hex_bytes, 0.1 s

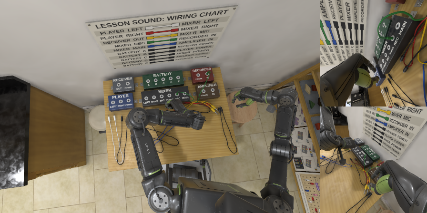R 392 888 208, -33 90 -28, -67 -1 74, 6, tips 15 32 124, 15 62 126, 6 43 74, -10 40 66, -22 39 60. L 40 997 203, -70 72 -6, 11 3 -99, 6, tips 15 -32 125, 16 -61 125, 6 -44 74, -10 -40 66, -22 -39 60. Base. Camera 1965, 0 98 21, 100 0 0

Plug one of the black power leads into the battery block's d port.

7FB7FA7FF800800800F118008008008008008008008008008008008008008008008C58158347DB7907D6F00800800800800800800800800800800800800800800800800800800
